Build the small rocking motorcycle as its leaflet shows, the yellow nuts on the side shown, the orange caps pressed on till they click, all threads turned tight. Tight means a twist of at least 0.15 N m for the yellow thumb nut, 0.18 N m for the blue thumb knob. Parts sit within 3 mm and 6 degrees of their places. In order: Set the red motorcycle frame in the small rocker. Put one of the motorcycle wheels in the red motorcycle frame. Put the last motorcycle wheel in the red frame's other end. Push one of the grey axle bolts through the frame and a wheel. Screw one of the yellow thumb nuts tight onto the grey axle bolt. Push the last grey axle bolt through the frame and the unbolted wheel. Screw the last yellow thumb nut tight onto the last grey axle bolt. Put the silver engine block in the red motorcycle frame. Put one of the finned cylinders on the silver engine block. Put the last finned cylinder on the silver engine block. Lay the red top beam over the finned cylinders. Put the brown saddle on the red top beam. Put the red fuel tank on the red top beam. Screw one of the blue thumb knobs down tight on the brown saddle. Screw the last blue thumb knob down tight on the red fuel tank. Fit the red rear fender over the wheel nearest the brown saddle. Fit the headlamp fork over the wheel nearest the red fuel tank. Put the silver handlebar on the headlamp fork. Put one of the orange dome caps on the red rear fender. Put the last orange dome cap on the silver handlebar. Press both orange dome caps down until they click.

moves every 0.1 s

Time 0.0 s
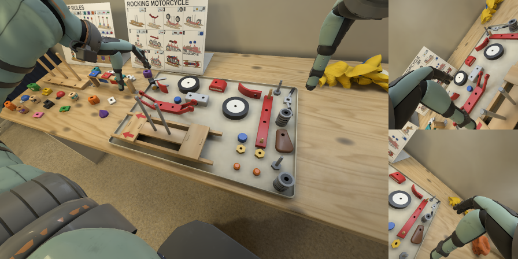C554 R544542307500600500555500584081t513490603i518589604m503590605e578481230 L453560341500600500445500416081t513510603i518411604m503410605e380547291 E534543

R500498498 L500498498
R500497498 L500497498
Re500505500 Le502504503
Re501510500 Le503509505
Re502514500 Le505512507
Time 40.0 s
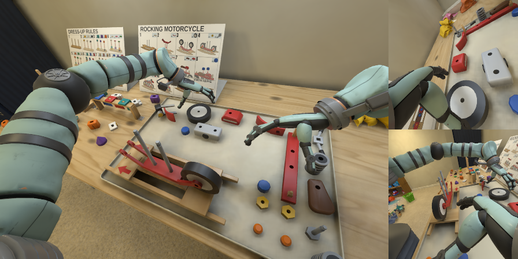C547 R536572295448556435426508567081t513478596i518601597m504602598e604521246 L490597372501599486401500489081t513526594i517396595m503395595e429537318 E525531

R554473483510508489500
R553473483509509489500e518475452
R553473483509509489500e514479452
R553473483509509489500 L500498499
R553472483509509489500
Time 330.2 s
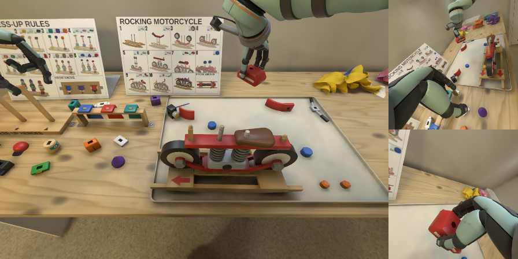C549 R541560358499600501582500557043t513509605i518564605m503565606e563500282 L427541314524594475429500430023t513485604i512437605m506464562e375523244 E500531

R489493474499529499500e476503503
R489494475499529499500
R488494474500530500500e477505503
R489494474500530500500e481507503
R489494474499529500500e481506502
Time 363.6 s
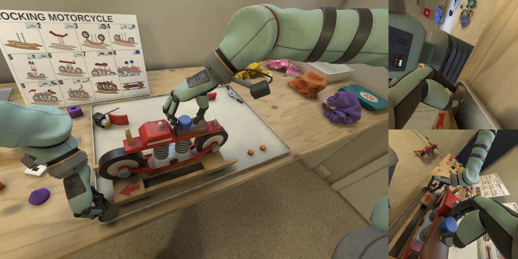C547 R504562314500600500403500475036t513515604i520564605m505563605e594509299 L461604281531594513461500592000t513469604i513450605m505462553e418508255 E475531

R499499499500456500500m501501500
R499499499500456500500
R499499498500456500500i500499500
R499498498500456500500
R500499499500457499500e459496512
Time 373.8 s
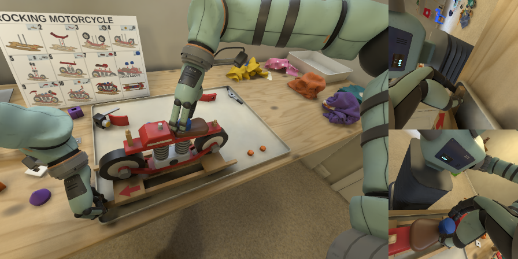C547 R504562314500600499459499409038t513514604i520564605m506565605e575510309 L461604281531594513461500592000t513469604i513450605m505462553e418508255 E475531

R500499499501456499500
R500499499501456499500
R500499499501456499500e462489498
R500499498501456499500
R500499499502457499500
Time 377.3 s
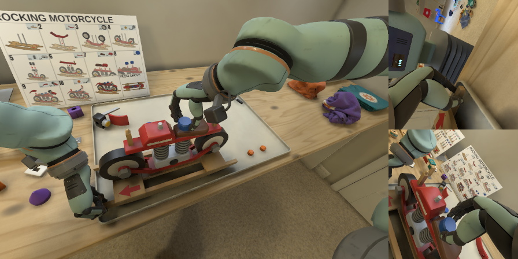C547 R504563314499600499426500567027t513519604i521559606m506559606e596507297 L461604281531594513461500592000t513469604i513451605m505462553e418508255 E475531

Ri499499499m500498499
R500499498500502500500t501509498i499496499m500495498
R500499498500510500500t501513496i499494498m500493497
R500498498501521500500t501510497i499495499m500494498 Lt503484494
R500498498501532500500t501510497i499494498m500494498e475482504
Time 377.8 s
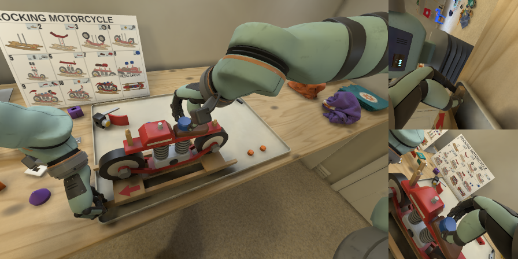C547 R504563314499600499444500583025t512521604i520558605m505558605e593505297 L461604281531594513461500592000t513469604i513451605m505462553e418508255 E475531

R500498498500540500500t502512497i499493498m500493498
R499498499500543499500t502513497i499492498
R499498499500544499500m499492498
R500498498500544499500m499493498
R500498498500544499500i499494499e455486500
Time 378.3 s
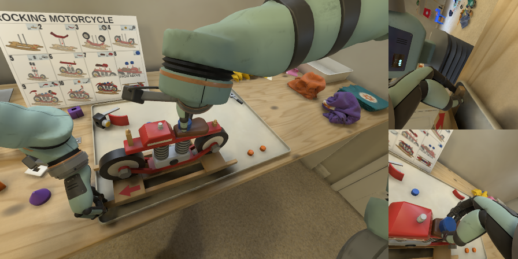C547 R504563314499600499522501598024t512521604i520558605m505557605e572494299 L462604281531594513461500592000t514470604i513451605m505462553e418508255 E475531

R500498499501544499500
R500498499501544499500
R500499499500544500500
R500499499500543500500
R500498499500543499500
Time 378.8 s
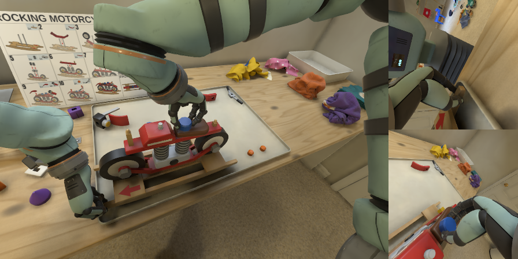C547 R504563314500600500588500548024t512521604i520557605m505557605e553493300 L462604281531594513461500592001t514470604i513451605m505462553e418508255 E475531

R500498499500543499500
R500499499500543500500
R500499499500543500500
R500499499500543500500
R500499499500543500500t503514496i498493498
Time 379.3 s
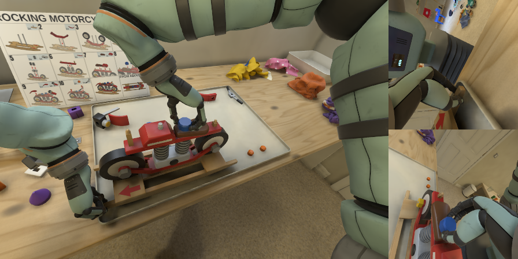C547 R504563314501600500594500466024t512521604i521558605m505557605e548499304 L462604281531594513461500592000t514470604i513451605m505462553e418508255 E475531

R501499499500543500500
R501499499500543500500
R501499499500543500500
R501499499500543500500
R501499499500543500500
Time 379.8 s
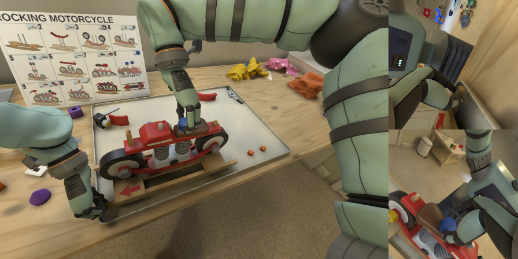C547 R504563314501600499538499407024t512521604i520558605m505557605e558510312 L462604281531594513461500592000t514470604i513451605m505462553e418508255 E475531

R501499498500543500500
R500499498500544501500e533513501
R500499499500544501500
R501498498500544500500
R501499498500543500500
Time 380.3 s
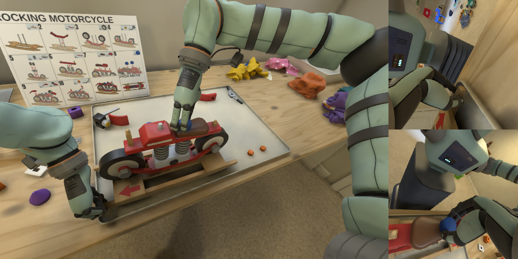C547 R504563314501600498456499410024t512521604i520558605m505557605e577517311 L462604281531594513461500592001t514470605i513451605m505462553e418508255 E475531

R500499498501543501500
R500498498501544501500e531498485
R500498498501544501500
R500499498501543500500 Lt501484494
R500499498500543500500
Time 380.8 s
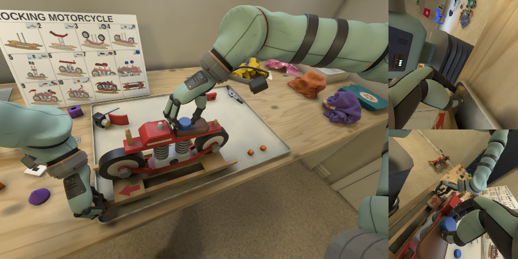C547 R504563314501600498406500465024t512521604i520558605m505557605e594515303 L462604281531594513461500592001t514470605i514451605m505462553e418508255 E475531

R500498498501541501500
R500498498501529501500
R499498498501516501500
R499498498501510500500
R497499496500507500500e494482495
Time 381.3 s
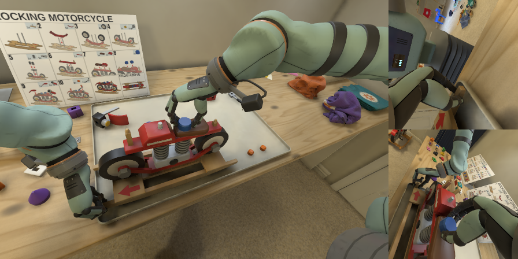C547 R504563314499600498401499515024t512521604i520557605m505557605e599514298 L461604281531594513461500592000t513470604i514451605m505462553e418508255 E475531

R498499497500508500500e489463486
R501498499501506500500e491471487
Rm501496499
hold
hold
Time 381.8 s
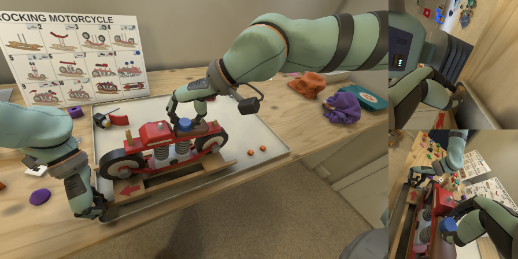C547 R504563314499600499402499521024t512521604i520557605m505557605e597504293 L461604281531594513461500592000t513470604i513451605m505462553e418508255 E475531

R500498498501500499500t502512498i499495499
R500497498t501504499i500498499m500498499e495494499
Rt500499500i499500500m499500500e495495500
R499498498501499500500t500498500i500501500m500501500
R499497498501490500500t500498500i500502500m500502500e498508507
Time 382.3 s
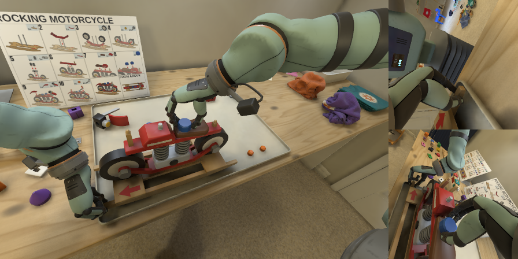C547 R504564314499600500402499521027t512519604i519559605m505558605e597503293 L461604281531594513461500592000t513470604i513451605m505462553e418508255 E475531

R500497498500479499500t500498500i500502500m500503500
R501497499500468499500t500496500i500504500m500504500
R500496499500460500500t500497500
R499496499499457500500m500503500
R499497499499456500500m500502500
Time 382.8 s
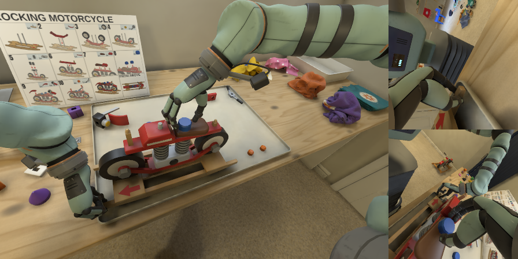C547 R504562314501600500408500460035t512515604i519563605m505563605e591508300 L461604281531594513461500592001t513470604i513451605m505462553e418508255 E475531

R499498499500456500500t501499500i500501500
R500499499500456500500
R500499498500456500500i500501500
R499499498500456499500e459497512
R499500499501456499500m500501500
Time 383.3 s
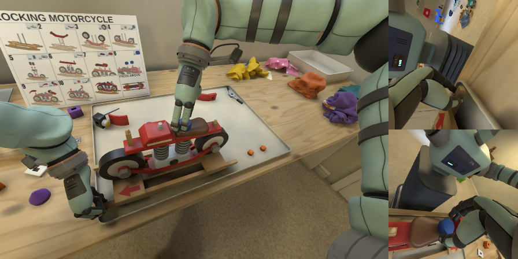C547 R504562314500600499478499403037t512514604i519564605m505564605e574509308 L461604281531594513461500592000t513470604i513451605m505462553e418508255 E475531

R500499499501456499500
R501499499501456499500
R500499499501457499500e463489497
R500499499501457499500
R500499499501456499500
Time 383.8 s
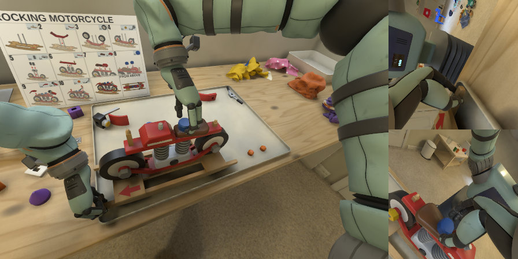C547 R504562314500600499557499418037t513514604i519564605m505565605e556504308 L462604281531594513461500592001t513470604i513451605m505462553e418508255 E475531

R501499499502456499500
R501499499502456499500
R501498499501456499500
R500498499501456500500
R501498500501456500500
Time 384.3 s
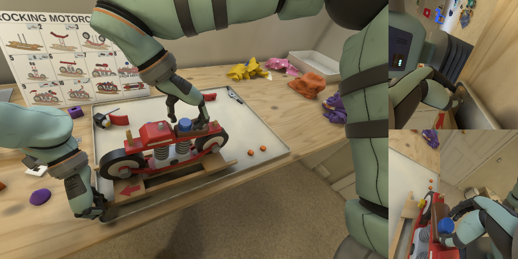C547 R504562314501600500598500480037t513514604i519564605m505565605e547496302 L462604281531594513461500592001t513470604i513451605m505462553e418508255 E475531

R501498499501456500500
R500498499500456500500
R500498499500457500500
R501498499500457500500
R501499499500457500500
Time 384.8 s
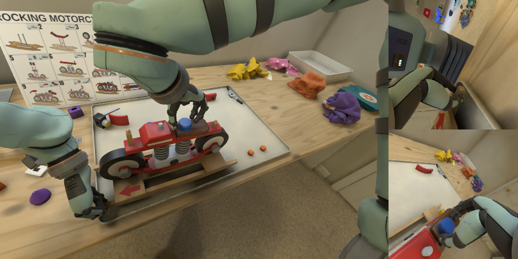C547 R504562314500600501574499567037t513514604i519564605m505565605e553489297 L462604281531594513461500592001t513470604i513451605m505462553e418508255 E475531

R501499499500457500500
R500498499500457500500e533507504
R500498499500457500500
R501499499500458500500
R501499499500458501500
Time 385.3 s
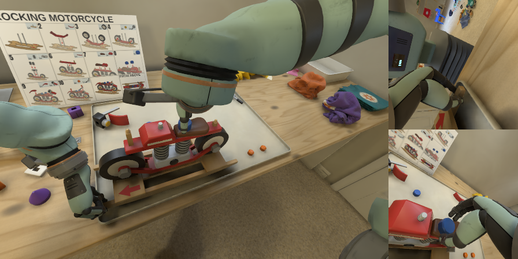C547 R504562314500600501500499600037t513514604i519564605m505565605e572492297 L462604281531594513461500592001t513470604i513451605m505462553e418508255 E475531

R500499499499457501500
R500500499499457500500
R501501499500458500500
R501501499500465501500
R500500500499475501500
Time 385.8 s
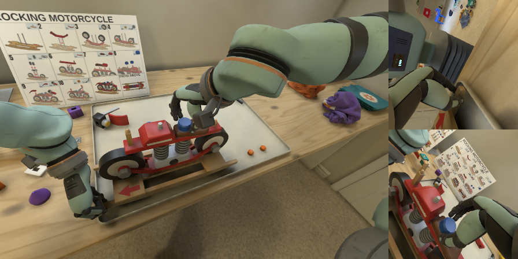C547 R504563314499600501431499573037t513514604i519564605m505565605e593504297 L461604281531594513461500592001t513470604i513451605m505462553e418508255 E475531

R500499500499487500500
R500498499500496500500
hold
hold
R499500499499500500500t500502500i501498500m500497500
R499500500498500500500t500505500i501496500m500495500
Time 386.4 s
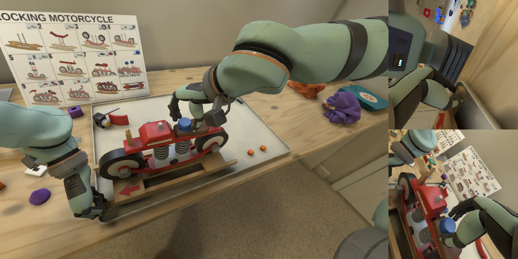C547 R504563314499600500426499567037t513515604i520564605m505564605e595506297 L461604281531594513461500592001t513470604i513451605m505462553e418508255 E475531

hold
Rt500504500i500496500m500495500
Rt500498500i500496500m500495500
Ri500496500m500495500
Ri500496500m500495500
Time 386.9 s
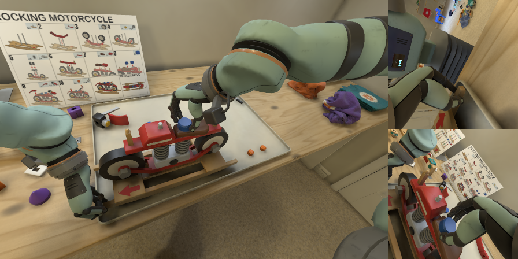C547 R504563315499600499426500567028t513517604i520558605m505557606e595506297 L461604281531594513461500592000t513470604i513451605m505462553e418508255 E475531

R500499498500502500500t500500501i499500500m500499499
R501499498500510500500t501507499i499498499m500497498
R501498498500521500500t501513498i499495499m500494498
R500498498500532500500t501516496i499493498m500492497e475482504
R500498498500540500500i499493498
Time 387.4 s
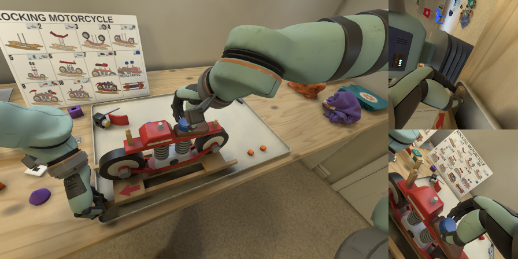C547 R504563314499600499443501582025t513519604i520557605m505557605e590502297 L462604281531594513461500592001t513470604i513451605m505462553e418508255 E475531

R500498498501543499500t501515497i499492498m500490497
R499498498501543499500
R499498498500543499500
R500498498500544499500t502515496
R500499498500544499500
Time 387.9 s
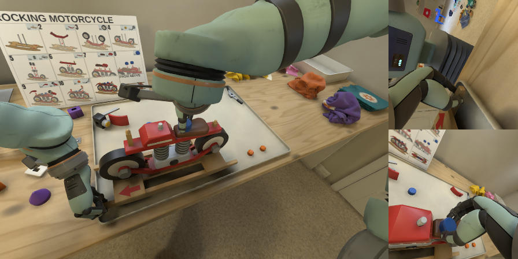C547 R504564314499600499529501596024t512520604i520556605m506556606e567493299 L461604281531594513461500592001t513470604i513451605m505462553e418508255 E475531

R499499498501544499500
R499498498501544499500
R499499499500543499500
R499499499500543500500
R499499499500544500500
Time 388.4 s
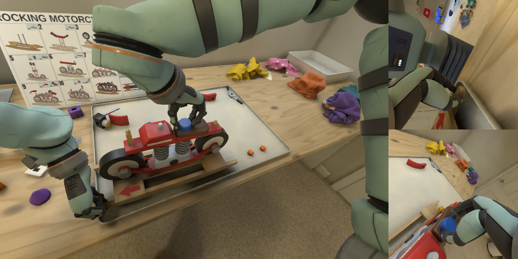C547 R504564315500600500590500543024t512520604i520556605m506557606e551494301 L461604281531594513461500592001t513470604i513451605m505462553e418508255 E475531

R499499499500544500500
R499499499500543500500
R499499499500543499500
R499499499500544499500
R499499499500544500500
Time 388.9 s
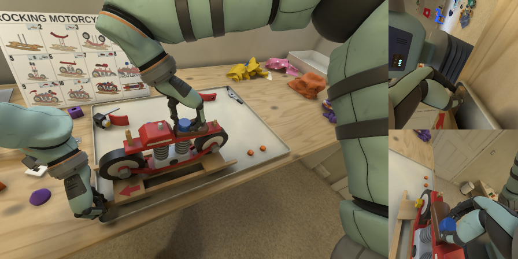C547 R504564314501600500592499461024t513520604i520557605m506557606e548501306 L461604281531594513461500592001t513470604i513451605m505462553e418508255 E475531

R500499499500544500500
R500499499500544500500e518519512
R500499499500543500500
R500499499500543500500
R500499499500544501500
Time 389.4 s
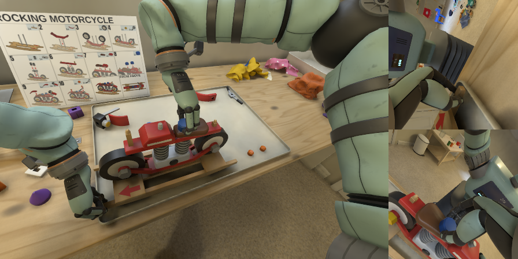C547 R504564314502600500542499409024t513520604i520557605m506557606e560511312 L461604281531594513461500592001t513470604i513451605m505462553e418508255 E475531

R500499500500544501500
R500499500500544500500e533509498
R500499499500544500500
R500499499500544501500
R501499500500544501500
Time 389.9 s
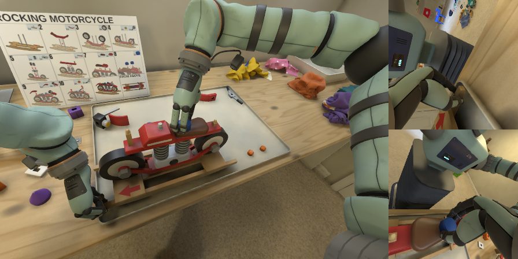C547 R504564314501600499461500408024t513520604i520556605m506556606e579516310 L461604281531594513461500592001t513470604i513451605m505462553e418508255 E475531

R501499500499543501500
R500499499499536501500
R500499499500527500500m499490495e516497490
R500498499500515500500
hold
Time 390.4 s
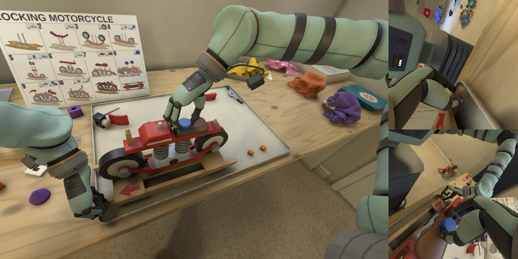C547 R504564314500600498412499452024t513520604i520556605m505556605e591515304 L462604281531594513461500592001t513470604i513451605m505462553e418508255 E475531

hold
R501498499501500501500t501511498i499495499m500492498
R502497499502500501500t500504499i500498499m500497499
Rt500499500i500501500m500501500
R501498499500498500500t500498500i500501500
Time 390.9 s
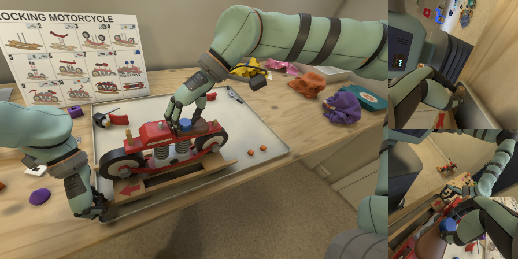C547 R504564314499600499412499452025t513520604i520557605m505558606e592515303 L462604281531594513461500592001t513470604i513451605m505462553e418508255 E475531

R500497499500490500500t500498500i500501500m500501499
R500497499501481500500t500497500i500501500m500501499
R500496499501472500500t500495500i500505500m500505500
R500496499500464499500t500496500i499506500m500506500
R500496499500461499500m500506500
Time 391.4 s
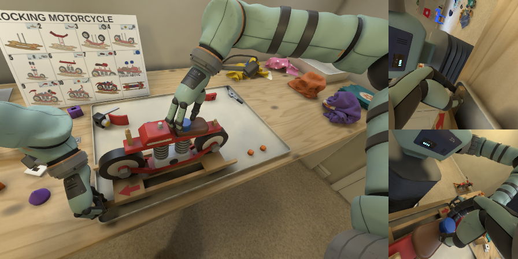C547 R504563314500600500440499420035t513515604i520563605m505563605e584515308 L461604281531594513461500592001t513470604i513451605m505462553e418508255 E475531

R499496498500460500500i500502500m500502500e464496511
R499498498500460500500e461494509
R499500498501460499500
R500501498501460499500
R500502498501461499500
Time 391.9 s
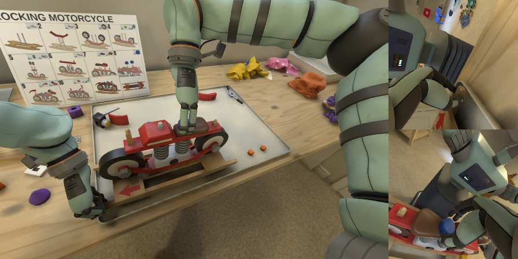C547 R504563314500600499505499400038t513514604i520565605m505565605e566512312 L462604281531594513461500592001t513470604i513451605m505462553e418508255 E475531

R500501498501468499500
R500500499501476499500
R500500499501487500500
R500499498501496500500
hold
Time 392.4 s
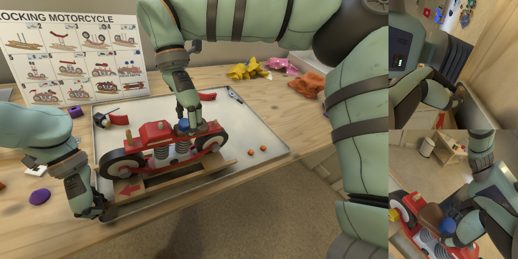C547 R504563314500600500548500412038t513514604i520565605m505565605e558510311 L462604281531594513461500592001t513470604i513451605m505462553e418508255 E475531

R500499499500500500500
hold
hold
Rt500503500i500497500m500497500
R500498498500500499500t500505500i500495500m500495500
Ri500495500
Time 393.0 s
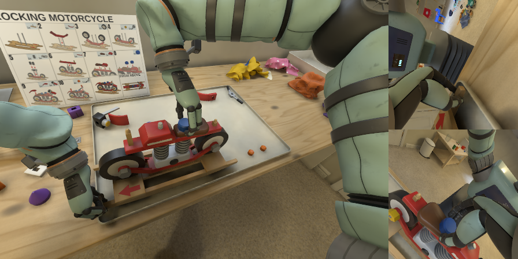C547 R504563314501600500548500412034t513516604i520562605m505563605e558509311 L462604281531594513461500592001t513470604i513451605m505462553e418508255 E475531

Rt500504500i500495500m500495500
Rt500503500i500495500m500495500
Rt500499500i500495500m500495500
Rt500499500i499499500m500499500
R500499499500501500500t501512498i499495499m500495498
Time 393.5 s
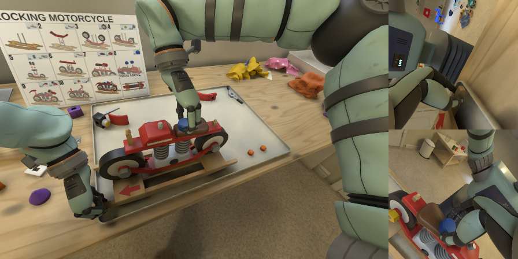C547 R504563314501600500548499412028t513518604i520558606m505558606e558509311 L462604281531594513461500592001t513470604i513451605m505462553e418508255 E475531

R500499499500506500500t502525493i498489497m500490496
R500499499500513500500t503531488i498484494m500485493
R500499498500520500500
R500498498500525500500t503530488i498483494m499483493e517508502
R500498498500527500500
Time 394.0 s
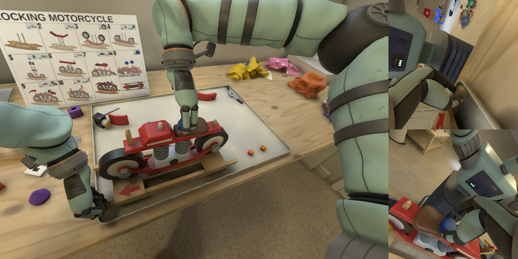C547 R504564314501600499515499401022t513521604i521555605m505557605e563513312 L462604281531594513461500592001t513470604i513451605m505462553e418508255 E475531

R500498498501527500500
R500498499501527501500
R500498499500527501500
R500498499500527500500
R500498499500528500500e520502495
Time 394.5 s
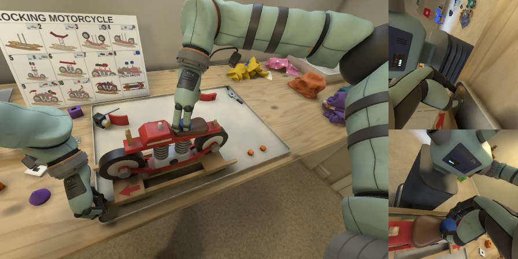C547 R504564314501600500464500407022t512521604i521554605m505557605e576516311 L461604281531594513461500592001t513470604i513451605m505462553e418508255 E475531

R500498499500528500500
R500498499500527500500
R500498499500527500500
R500498499500528500500t508531488
R500498499501528500500
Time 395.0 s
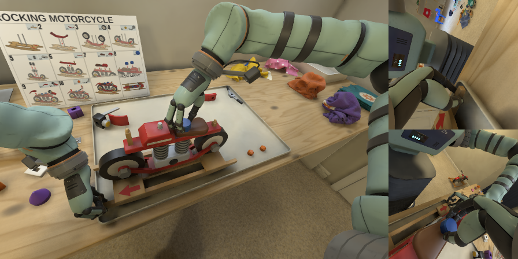C547 R504564314500600499422500438021t507522604i522554605m505557605e587516307 L461604281531594513461500592001t513470605i513451605m505462553e418508255 E475531

R500498499501527500500t511530487i496486495e516495489
R500498499500527500500
R500498500500528500500t514530487
R500498500501529500500
R500498499501527500500t517529488i495485494
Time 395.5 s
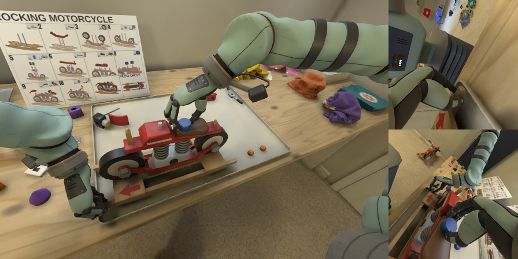C547 R504564314500600499401499485020t504523603i522554605m505557605e596514301 L461604281531594513461500592001t513470605i513451605m505462553e418508255 E475531

R500498499500523500500
R500498499500518500500t519529488i495484494m499482492
R500498499501510500500t521529487
hold
Rt522530487
Rt523530487
Rt514524492i497488496m500486494
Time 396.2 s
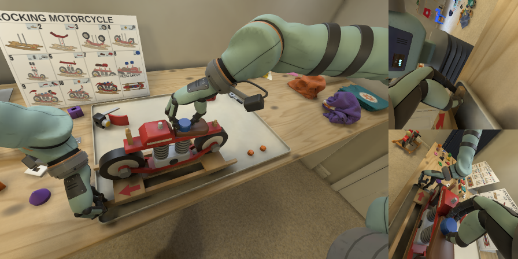C547 R504564314499600499400499504020t503523603i521554605m505557605e599514298 L461604281531594513461500592001t513470605i514451605m505462553e418508255 E475531

Rt507508499i499496499m500495499
Rt500499500i500501500m500501500
Rm499501500
Rt501498500i499502500m499502500
Rt501498500i499502500m500502500
Rt503493501i499505500m500505500
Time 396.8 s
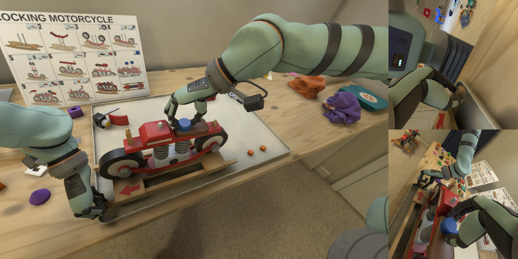C547 R504564314499600499400499505026t502520603i522558605m505561606e599513298 L461604281531594513461500592001t513470605i514451605m505462553e418508255 E475531

Rt507491501i499509500m500507500
Rt508494502i499509500m500504500
Ri499504500
Rt504500500m500499499
hold
Rt502501500i500499500
